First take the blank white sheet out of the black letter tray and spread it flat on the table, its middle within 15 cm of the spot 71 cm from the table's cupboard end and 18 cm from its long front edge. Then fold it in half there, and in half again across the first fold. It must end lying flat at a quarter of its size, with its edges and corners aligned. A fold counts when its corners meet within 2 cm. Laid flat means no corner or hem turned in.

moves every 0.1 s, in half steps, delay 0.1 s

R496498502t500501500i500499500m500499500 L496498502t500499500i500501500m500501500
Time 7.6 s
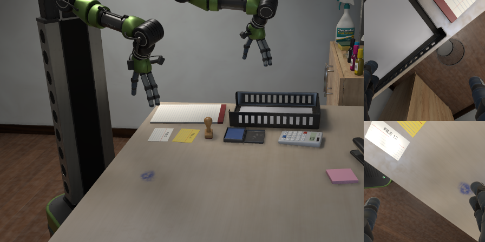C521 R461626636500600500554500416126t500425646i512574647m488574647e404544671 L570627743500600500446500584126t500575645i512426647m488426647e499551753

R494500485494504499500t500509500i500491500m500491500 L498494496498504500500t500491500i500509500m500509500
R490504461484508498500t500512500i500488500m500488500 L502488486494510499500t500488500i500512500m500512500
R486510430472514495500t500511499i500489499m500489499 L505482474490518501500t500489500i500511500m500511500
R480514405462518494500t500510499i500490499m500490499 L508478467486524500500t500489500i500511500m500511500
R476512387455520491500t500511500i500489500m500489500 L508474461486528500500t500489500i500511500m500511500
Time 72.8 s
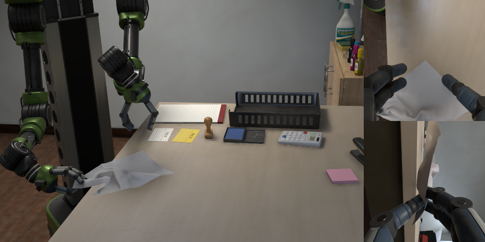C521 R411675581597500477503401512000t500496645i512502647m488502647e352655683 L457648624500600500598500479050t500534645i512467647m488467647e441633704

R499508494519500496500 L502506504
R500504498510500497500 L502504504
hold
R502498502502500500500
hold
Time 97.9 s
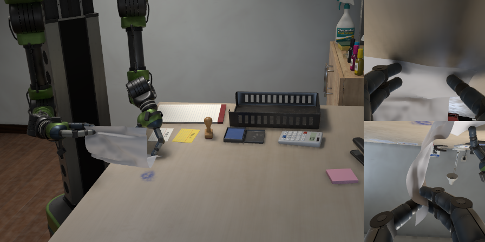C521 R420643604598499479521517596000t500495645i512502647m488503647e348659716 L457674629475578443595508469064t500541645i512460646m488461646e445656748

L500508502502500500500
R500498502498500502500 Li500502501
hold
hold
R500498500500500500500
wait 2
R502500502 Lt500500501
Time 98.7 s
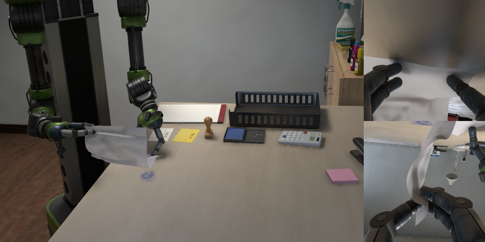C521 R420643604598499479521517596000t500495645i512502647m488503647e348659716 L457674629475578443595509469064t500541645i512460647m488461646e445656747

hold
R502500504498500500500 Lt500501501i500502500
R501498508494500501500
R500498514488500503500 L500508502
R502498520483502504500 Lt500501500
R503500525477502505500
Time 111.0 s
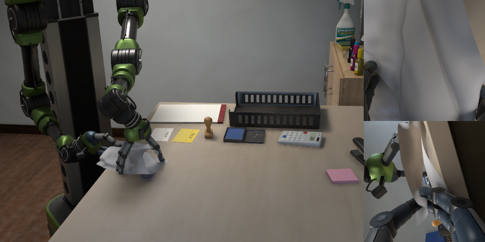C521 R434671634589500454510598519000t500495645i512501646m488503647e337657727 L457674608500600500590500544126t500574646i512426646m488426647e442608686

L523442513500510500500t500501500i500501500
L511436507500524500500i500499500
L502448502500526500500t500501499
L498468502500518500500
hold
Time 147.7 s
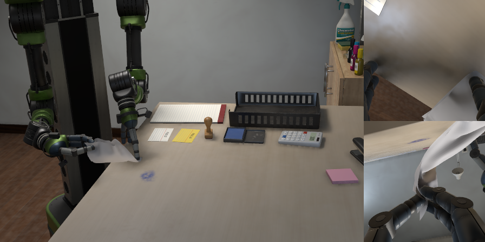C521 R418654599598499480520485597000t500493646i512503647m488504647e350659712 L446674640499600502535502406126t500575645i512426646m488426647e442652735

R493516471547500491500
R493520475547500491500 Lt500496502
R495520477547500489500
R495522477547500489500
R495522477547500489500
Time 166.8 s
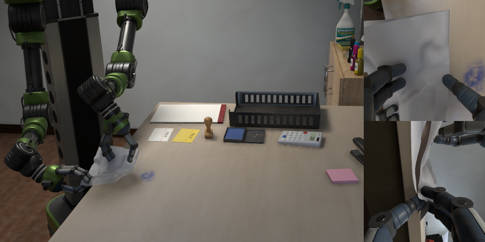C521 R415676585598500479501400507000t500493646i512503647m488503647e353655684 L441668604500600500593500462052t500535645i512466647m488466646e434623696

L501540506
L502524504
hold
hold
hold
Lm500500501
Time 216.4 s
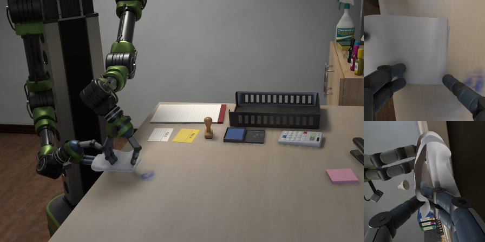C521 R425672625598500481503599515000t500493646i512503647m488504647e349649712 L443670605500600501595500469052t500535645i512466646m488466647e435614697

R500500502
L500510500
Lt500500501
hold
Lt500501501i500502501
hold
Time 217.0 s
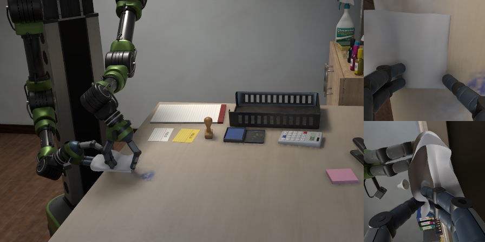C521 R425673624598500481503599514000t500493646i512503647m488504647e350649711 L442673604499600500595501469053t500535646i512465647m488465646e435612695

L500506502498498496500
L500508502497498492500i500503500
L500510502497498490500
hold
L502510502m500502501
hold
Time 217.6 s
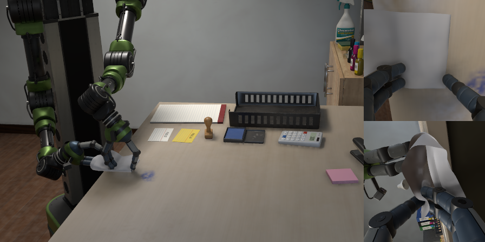C521 R425673624598500481503599514000t500493646i512503648m488505647e350649711 L442673604503600499595497470053t500535646i512465647m488465646e434612695

Lt500500499i500504499
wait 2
R500496504t500514493i500488494m500488494 Li500505500
R500494504t500504497i500498497m500498497 Lm500503500
R500490504t500493499i500509499m500509499
R498490504t500489500i500513499m500512499
R498490504t500488501i500513500m500512500 Li500505499
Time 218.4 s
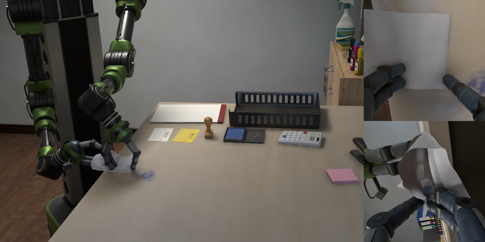C521 R425672624598500481503599514001t500490645i512508646m488509646e350649711 L442674604503600499595497470052t500535645i512466647m488466646e434612695

R500490502t500493500i500508500m500507500 L502506504t500500501m500502501
Rt500498500i500503500m500502500
R500494502 Lm500501501
R490496503 Lm500500501
R477496505 Lt500499500i500501500
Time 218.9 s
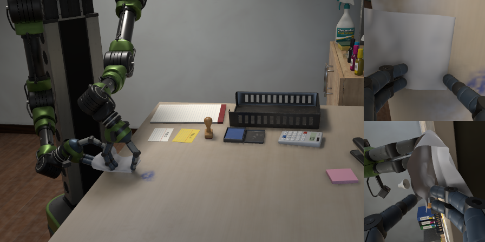C521 R425670625598500481503599514019t500482645i512517646m488517646e349649712 L442674604503600499595497470051t500536646i512468646m488467646e434612695

R463496510
R452498513 Li500500501m500499501
R446498514
R446496514 Li500500501
R450498513 Li500499500
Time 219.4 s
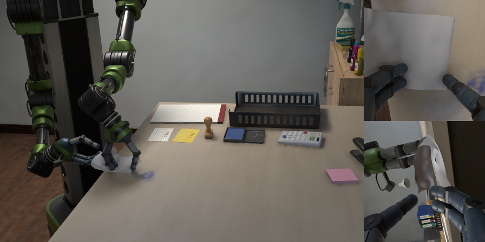C521 R415670626598500481503599514018t500482645i512517646m488517646e349649715 L442674603503600499595496470051t500535646i512468647m488467647e434612695

R458498511
R473498507 Lm500499500
R487498505 Lt500500499i500498500
Lm500498500
hold
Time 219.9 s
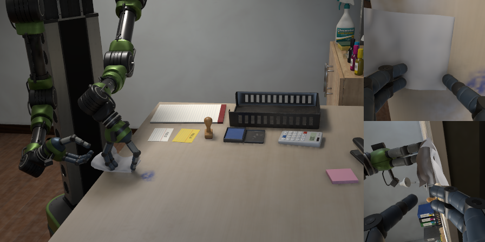C521 R409670628598500481503599514018t500482645i512517646m488517646e349649718 L442674603503600499595496470051t500535645i512467646m488467646e434612695

hold
L501508506500500500500i500498501
L504510504502500502500m500498501
L515510506
L531510508t500500501i500497501
L551508508
L567510510m500502501
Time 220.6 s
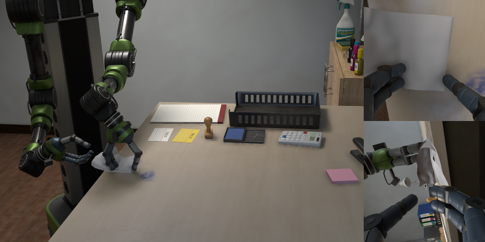C521 R408670628598500481503599514018t500482645i512517646m488517646e349649718 L444674603502600499595498470054t500535645i512465647m488463647e435612695

L577510511500500498500i500501500
L581510511m500505501
R500498502 L578510509i500503500
L571510510m500506500
L559510509m500507500
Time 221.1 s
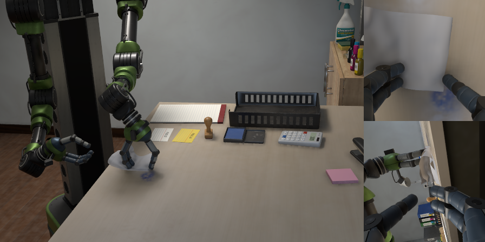C521 R409670628598500481503599514018t500482645i512517646m488517646e349649718 L459674604501600499595499470055t500535646i512463647m488462647e442614696

L547510509i500503499
L531508508i500503499m500507499
Li500503499m500508499
Lt500499499m500507500
Li500502500
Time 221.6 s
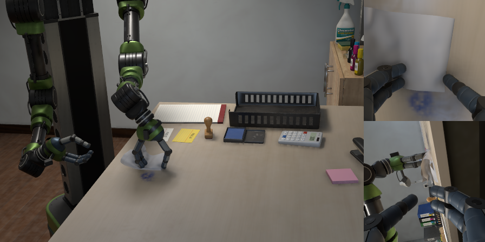C521 R408670628598500481503599514018t500482645i512517646m488517646e349649718 L467674605501600499595499470053t500536646i512466646m488465646e446615697

Lm500506500
hold
L501504506i500500501
L501494506
L500486504500504498500i500499501m500505501
L494478501500510500500
L486482498502516502500i500498500m500501500
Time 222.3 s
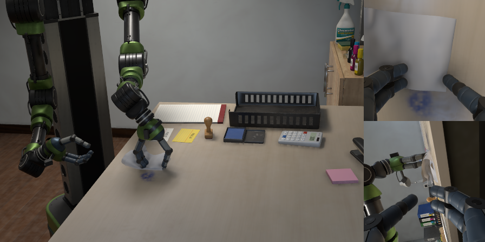C521 R409670628598500481503599514018t500482645i512517646m488517646e349649718 L468673605502600499595498469050t500535645i512468647m488469647e446615697

L482496496502518504500m500496500
L482512496502516504500
L489520495500510502500m500496500
L494518495
L498512498500502500500t500500501
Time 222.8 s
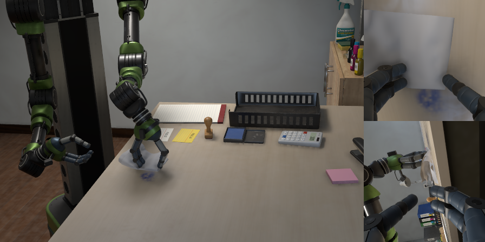C521 R408670628598500481503599514018t500482645i512517646m488517646e349649718 L465673604500600500591500459051t500535645i512466647m488467647e445615697

L500508502
Lm500498500
R502500500
Lt500501500
Lm500498501
hold
L500512504
L500516504m500497501
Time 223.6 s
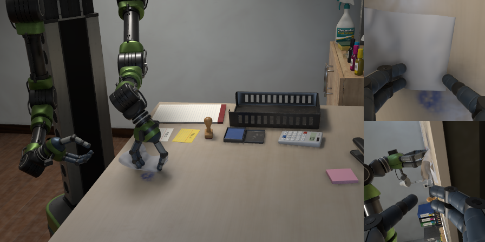C521 R409670628598500481503599514018t500482645i512517646m488517646e349649718 L464674603499600500591501458051t500535646i512466646m488467646e446615697

L500520504
L502522504
hold
L500524504m500497502
hold
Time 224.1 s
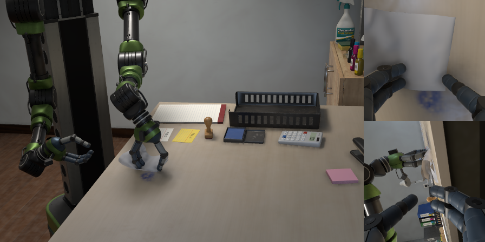C521 R409670628598500481503599514018t500482645i512517646m488517646e349649718 L465674603499600500591501458052t500534645i512466646m488466646e446614696

L499524506t500502500i500500501
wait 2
R504498500502500504500
R518488500502504514500t500502500i500499500m500499500 Lm500497502
R536476502503508527500t500506498i500496499m500496499
R550466502502512534500t500502500i500499500m500499500 Lt500502501
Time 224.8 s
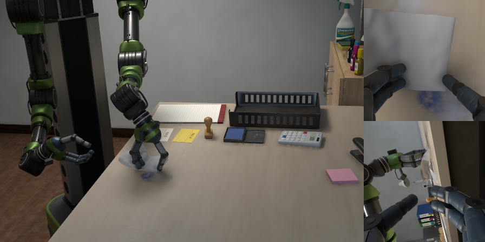C521 R409669628598503481500599514018t500482645i512517646m488517646e349649719 L464674603499600500591501458052t500535645i512466646m488466646e446614696

R554462502504512539500t500506498i500495499m500495499 Lm500497503
R556462502503514541500t500501500i500499500m500499500
R554464502503514541500t500505498i500496499m500496499
R556464502503514541500t500497502i500501501m500501501 Li500500501
R556464500503514541500
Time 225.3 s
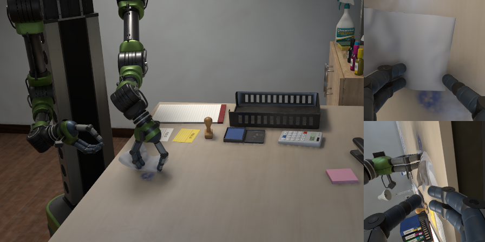C521 R421663629592530473474595518008t500488644i512513646m488513646e345647729 L464674603498600500591502458052t500535646i512466647m488466647e446614696

R559464499504512539500m500502501
R561468497504512537500
R565474491505510529500t500499500 Lt500502501
R568484486504506523500 Lt500502500
R569492480504504517500 Lm500496501
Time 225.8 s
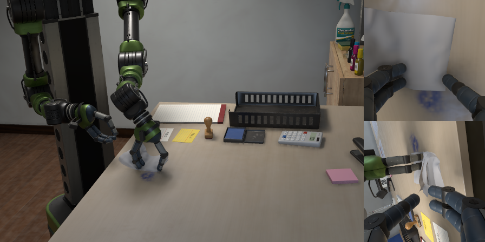C521 R433656628577555467450583524013t500485646i512514647m488514646e341647726 L464674603498600500591502458052t500535646i512466647m488466647e446614696

R569500480504502515500 Lt500503500
R563502481505500511500 Lt500502500
R554502484503500508500
R535502490
hold
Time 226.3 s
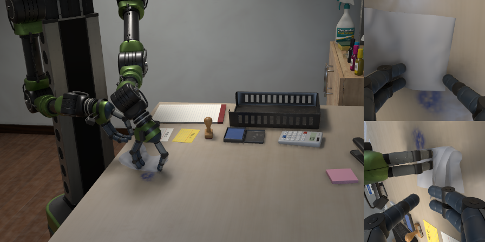C521 R447656624570563468443577527013t500484646i512514647m488514646e347649715 L465674603498600500591502458053t500535645i512466647m488466647e446614696

hold
Li500501500
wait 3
Lm500496502
R500502498
Lt500501501
R500502498
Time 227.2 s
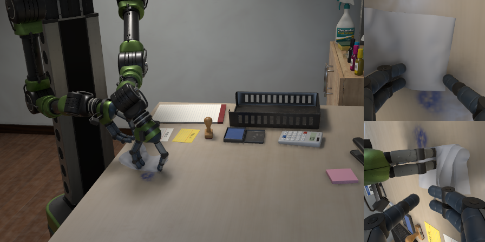C521 R449656624570564468442577527013t500484646i512514647m488514646e348649713 L465674603498600500591501458053t500535645i512466646m488466646e446614696

hold
hold
R514502500499500494500
R530502497495500487500
R541502497492500483500
R541500497492500483500
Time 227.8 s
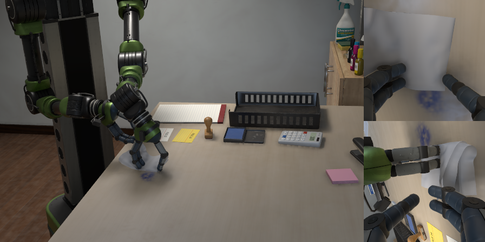C521 R452656623572561467445580526013t500484646i512514647m488514646e348649713 L465674603499600500591501458052t500535646i512466646m488466646e446614696

R528500499 Li500502501
Lt500502500
hold
hold
R500510500
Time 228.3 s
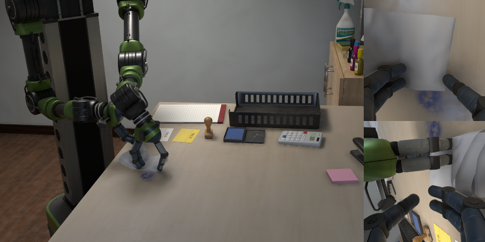C521 R456656623576555465450584523013t500484646i512514647m488514646e349649711 L465674603499600500591501458052t500535646i512466647m488466647e446614696

R498520500
R492524499 Lt500501500
R488524501
R484524502
R482524502
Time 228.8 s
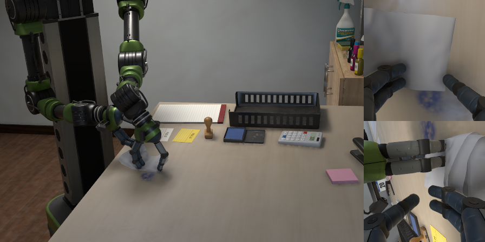C521 R455660623576555465450584523013t500484646i512514647m488514646e349649712 L465674603498600500591502458053t500535645i512466647m488466647e446614696

R482524502502500502500
R484524502502500504500
R486524502502500504500
R488524501502500504500 Li500502500
R492518501
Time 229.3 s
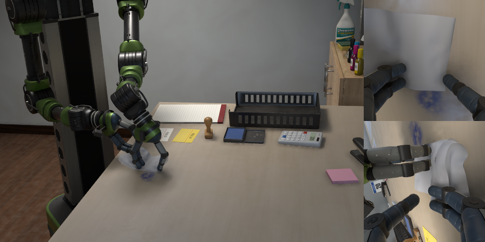C521 R451665624575557466449582524013t500484646i512514647m488514646e347649714 L465674603498600500591502458053t500535645i512466647m488466647e446614696

hold
Lt500500501
hold
Ri500501500
hold
L500502502500500500500
L500506504500500498500
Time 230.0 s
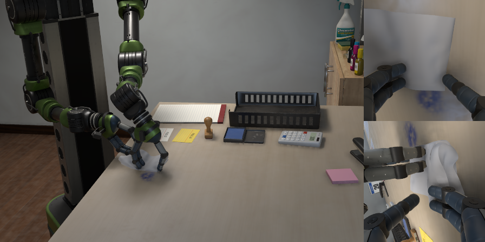C521 R451667624574557466448582524013t500484646i512514646m488514646e347649715 L465674603499600500591501458052t500535646i512466647m488466647e446614696

L499500506
L497488508m500496501
L497476508t500500499
L500464504
R500498502 L500460502i500499500m500501499
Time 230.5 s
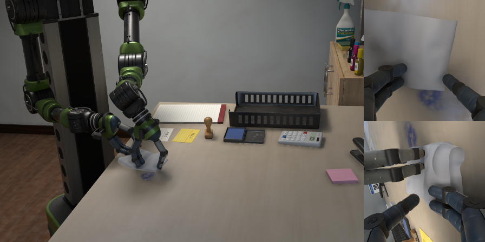C521 R451667623574558466448582525013t500484646i512514646m488514646e346649715 L464672603499600500591501458053t500535646i512467647m488463648e446615697

L500460502m500503499
L500468502m500503499
hold
hold
hold
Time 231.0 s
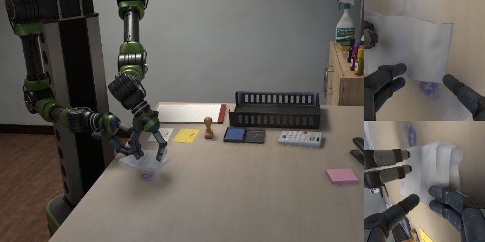C521 R451667623574558466448582525013t500484646i512515646m488514646e346649715 L464665603500600500591500458053t500535645i512466647m488465647e445615697

hold
L498496504t500508500i500491500m500492500
L493494505t500517500i500483500m500484500
L489492507t500518501i500481500m500482500
L489492509t500512500
L487494509500502500500m500494499
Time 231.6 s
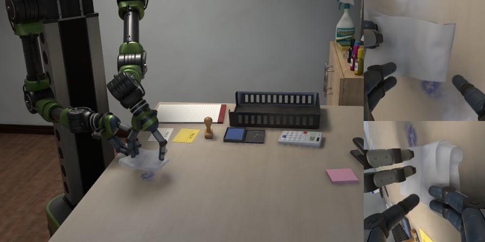C521 R451667623574558466448582525013t500484646i512515646m488514646e346649715 L463665604500600500591500458085t500552646i512450647m488450647e445616697

L487496509500504500500
L487498507500508500500
L487500509500508500500
L487502509500510500500
L487500509500510500500
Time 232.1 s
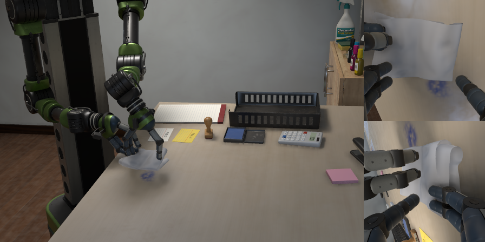C521 R451667623574558466448582525013t500484646i512515646m488514646e346649715 L460664605500600500589500454092t500555646i512446647m488446646e444617699

L487500507500510500500
L487502507500510500500
L491510505
L495516506
L500522504
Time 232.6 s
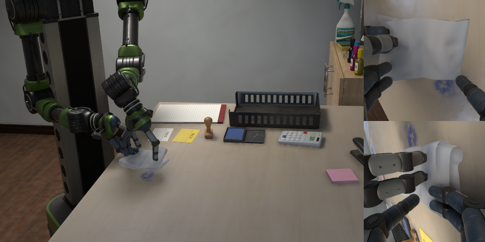C521 R451667623574558466448582525013t500484646i512515646m488514646e346649715 L458665606500600500586500449092t500555646i512446647m488446646e443619701

L500524502
L500524498
L500524498
L498524498
L498524498
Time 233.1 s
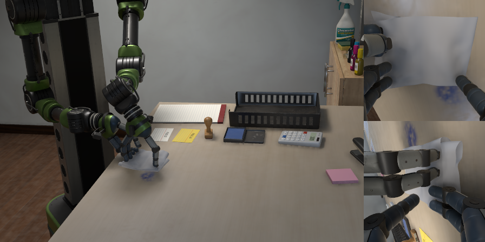C521 R451667623574558466448582525013t500484646i512515646m488514646e346649715 L458671606500600500586500448092t500555646i512445647m488446646e443620701

Li500501500
L500510500
hold
hold
hold
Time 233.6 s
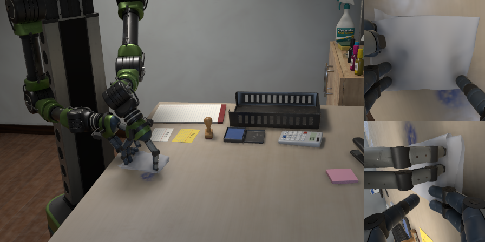C521 R451667623574558466448582525013t500484646i512515646m488514646e346649715 L457673605500600500586500448093t500555645i512445647m488445646e443619700

Li500502500
R500500502 Lm500501501
R500504502
R500508502500500502500 Li500502500
R500510502
R500510502502500504500 Lm500501500
R500510502
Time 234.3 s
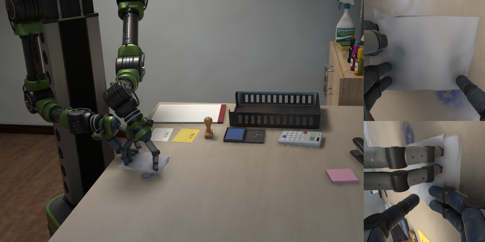C521 R451668623574558466447581525013t500484646i512515646m488514646e346649715 L457673605500600500586500448092t500555645i512446646m488446647e443619700

R500510502 Li500502500
R500512502502500502500 Lm500501500
R500512502
R500512502502500504500
R500512502
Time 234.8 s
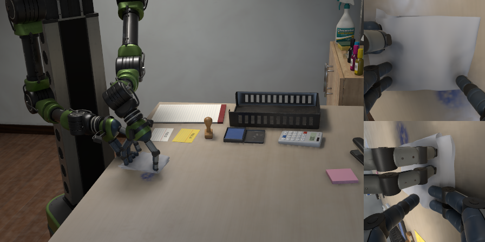C521 R450671624573560467446580526013t500484646i512514646m488514646e347649714 L457673605500600500586500448092t500555645i512446646m488446647e443619700

R500512502
R500514500502500502500i500502501
R502498500500500500500m500503501 L500498502
R502496500i500505502 Li500501501
Ri500506502m500506502
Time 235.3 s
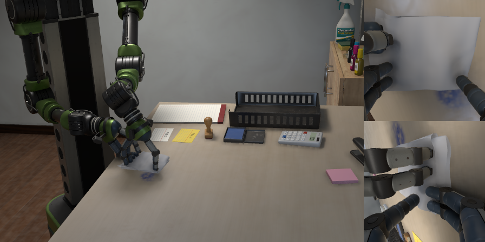C521 R450672624572561467444579526010t500484646i512511646m488511646e347649714 L457673605500600500586500449092t500555645i512447646m488446647e443619700

Ri500506502 Li500500501
Rm500504501 L500500502
Rm500504501
R498494502
R498484504i500504501 L502502502
R495472506 Li500500499
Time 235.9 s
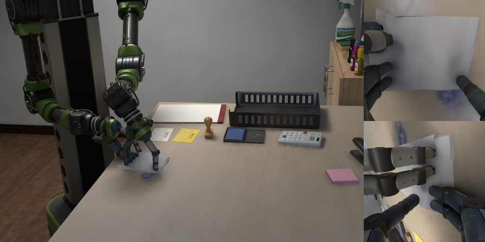C521 R450671623572561467445579526014t500484646i512515647m488516647e347649714 L457673605500600500586500449092t500555645i512447647m488446647e443619700

R495464506498500500500i500501500m500499500
R493462509i500498499 L500502502m500501500
R492466517m500498499 Li500499500
R491474525498498498500i500498499
R492482531498496498500
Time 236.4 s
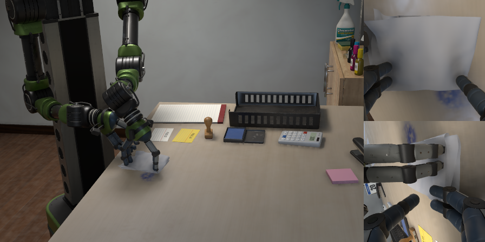C521 R449664625572561467445579525014t500484646i512516647m488515647e346649716 L457673605500600500586500448092t500555645i512446646m488446647e443619700

R492488535498496498500i500499500
R492494537498494498500
R492494539
R492496539500494498500
R494496532
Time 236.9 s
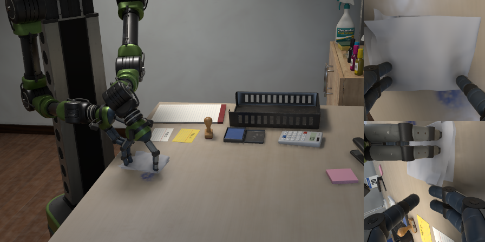C521 R447662633574559469445581523014t500484646i512515647m488515646e342648721 L457673605500600500586500448092t500555645i512446646m488446647e443619700

R498498520
hold
Lt500499501
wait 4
R500498502
Lt500500499m500502500
hold
R500498502
